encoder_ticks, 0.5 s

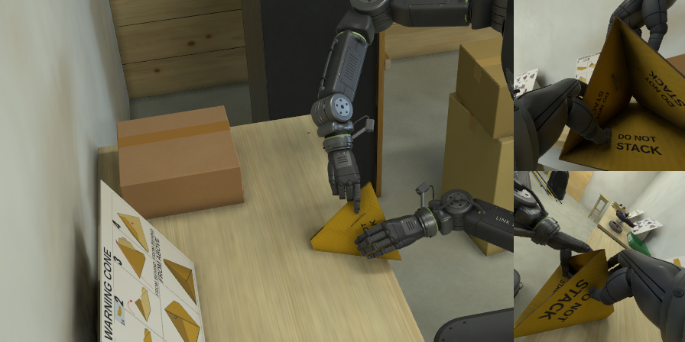R joints 87 36 -114 95 126 -31 -52, 473 -32 99, -8 14 -99, 10 99 13, 13, tips 13 27 103, 13 68 105, 6 38 53, -8 35 48, -18 35 43. L joints -4 11 -47 103 -71 -55 113, 460 27 30, 72 -25 -65, -67 -50 -55, 48, tips 8 -9 102, 18 -70 105, 3 -69 105, -10 -70 102, -23 -72 92. Torso joints 754. Base. Camera 812 1213 1144, -9 -80 -59, -98 16 -8
3034,2453,756,3126,3485,1696,1461,13,13,27,103,13,68,105,6,38,53,-8,35,48,-18,35,43,2000,2175,1514,3215,1240,1424,3330,48,8,-9,102,18,-70,105,3,-69,105,-10,-70,102,-23,-72,92,754,0,0,2048

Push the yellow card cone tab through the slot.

3033,2454,755,3126,3484,1696,1461,0,14,30,102,13,58,104,6,38,53,-8,36,47,-18,34,43,1871,2270,1489,3363,1176,1380,3353,57,7,-2,102,18,-70,105,3,-70,105,-10,-70,102,-23,-72,92,753,0,0,2048
